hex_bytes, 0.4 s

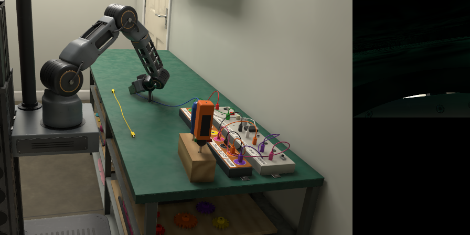R -151 554 1756, -61 50 61, -71 0 -71, 28. Base. Camera 576, 3 36 93, 100 -8 0

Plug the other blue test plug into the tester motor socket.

8007FF805800800800FFF800800800
